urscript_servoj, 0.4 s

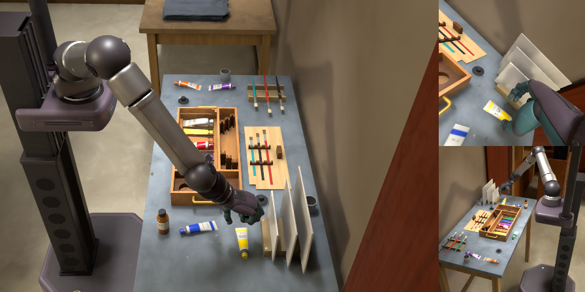R joints 58 61 18 79 37 27 -92, 542 -350 96, 0 1 -100, 99 15 0, 47, tips 15 16 125, 23 78 125, 6 78 126, -10 40 66, -21 39 59. Torso joints 820. Base. Camera 446 -1165 1108, 3 74 -67, 100 -2 2
servoj([1.0065, 1.0612, 0.3204, 1.3819, 0.6532, 0.4661, -1.5991])
rq_move(130)
set_thumb([0.015, 0.016, 0.125])
set_index([0.023, 0.078, 0.125])
set_middle([0.006, 0.078, 0.126])
set_ring([-0.010, 0.040, 0.066])
set_little([-0.021, 0.039, 0.059])
set_torso([0.820])
set_base([0.000, 0.000, 0.0000])

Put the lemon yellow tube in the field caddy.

servoj([1.0070, 1.2053, 0.3159, 1.2621, 0.6721, 0.3872, -1.5791])
rq_move(129)
